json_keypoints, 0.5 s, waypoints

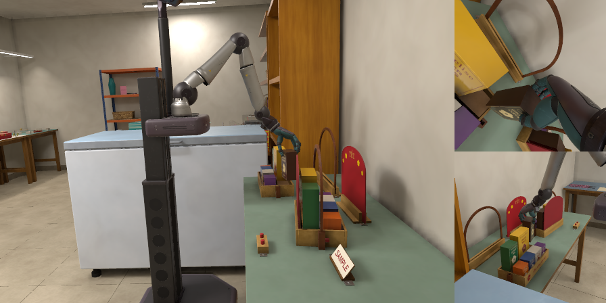R 543 70 221, 8 -33 -94, 97 24 0, 50, tips 16 14 124, 21 79 126, 4 79 125, -12 78 121, -28 74 109. Base. Camera 386 -1546 523, -9 98 -17, 100 8 -5
{"arm": {"points": [532.9, 109.4, 333.6, 509.2, 61.2, 220.8, 576.9, 78.1, 220.9], "thumb": [15.6, 13.8, 124.5], "index": [20.9, 78.6, 125.5], "middle": [3.9, 78.6, 125.4], "ring": [-12.4, 78.3, 121.4], "little": [-27.8, 73.8, 109.0]}, "base": [0.0, 0.0, 0.000]}

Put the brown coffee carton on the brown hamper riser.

{"arm": {"points": [513.6, 149.4, 312.3, 488.1, 106.6, 199.7, 542.8, 109.2, 199.6], "thumb": [15.3, 22.1, 123.5], "index": [20.4, 73.1, 124.5], "middle": [4.0, 75.6, 124.8], "ring": [-12.4, 77.3, 121.3], "little": [-27.8, 73.6, 109.0]}, "base": [0.0, 0.1, 0.000]}
